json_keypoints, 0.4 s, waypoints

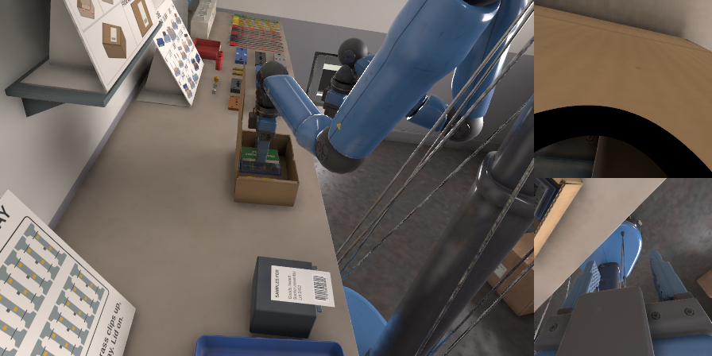R 315 -189 122, 0 0 -100, 1 -100 0, 70. L 447 -31 55, 0 0 -100, 58 -81 0, 57. Base. Camera 32 754 623, 35 -72 -59, -84 -53 15
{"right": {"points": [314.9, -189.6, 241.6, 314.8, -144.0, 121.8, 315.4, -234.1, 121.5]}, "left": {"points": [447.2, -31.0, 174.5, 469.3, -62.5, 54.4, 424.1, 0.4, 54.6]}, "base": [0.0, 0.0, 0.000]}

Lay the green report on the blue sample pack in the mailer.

{"right": {"points": [314.9, -189.6, 241.5, 314.8, -144.1, 121.7, 315.5, -234.1, 121.3]}, "left": {"points": [447.0, -30.8, 163.7, 466.6, -58.5, 43.8, 427.3, -3.7, 43.7]}, "base": [0.0, -0.1, 0.000]}
